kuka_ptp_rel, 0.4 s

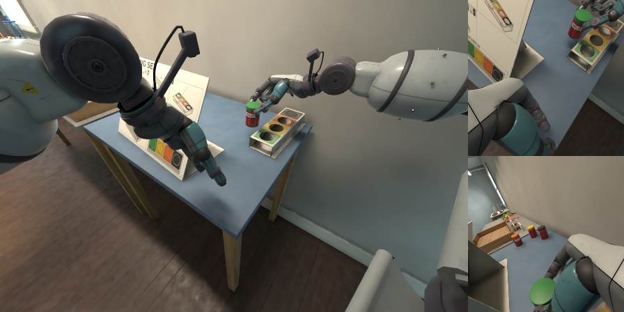R joints 123 106 -87 124 90 -28 64, 628 -474 137, 37 68 -63, 88 -47 2, 28, tips 21 23 153, 22 87 155, 9 56 79. L joints 126 21 -76 122 -82 80 -86, 449 -181 140, -66 -21 -72, -74 32 59, 4, tips 21 -41 153, 24 -76 155, 9 -55 93. Torso joints 273. Base. Head -40 42. Camera 244 -54 408, 57 -48 -67, -64 -77 0

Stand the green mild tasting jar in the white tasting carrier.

R: PTP_REL {A1 3.19, A2 7.25, A3 -2.88, A4 3.12, A5 13.34, A6 -2.15, A7 -15.93}
R: GRIP(13.3)
L: PTP_REL {A1 -0.17, A2 0.01, A3 -0.13, A4 -0.04, A5 -0.13, A6 -0.08, A7 -0.08}
L: GRIP(4.5)
SET_torso({t1 1.5})
